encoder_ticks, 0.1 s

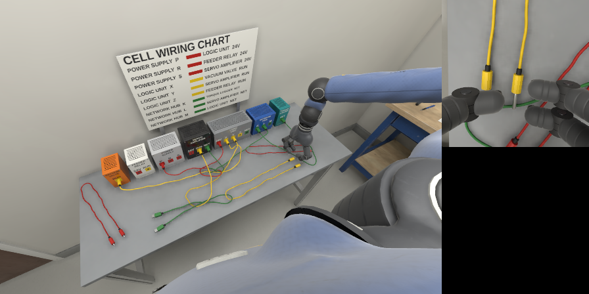R joints 91 85 -119 114 -67 -10 113, 465 -620 61, -6 -1 -100, 100 7 -6, 21, tips 0 -23 159, 15 21 160, -15 21 161. Torso joints 842. Base. Head -26 52. Camera 120 -43 831, 56 -27 -79, -44 -90 -1
3087,3021,691,3346,1282,1932,3329,21,0,-23,159,15,21,160,-15,21,161,842,0,0,2048,1754,2634

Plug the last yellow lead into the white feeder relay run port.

3106,2971,628,3314,1293,1957,3361,21,0,-23,159,15,22,160,-15,21,161,839,0,0,2048,1753,2634
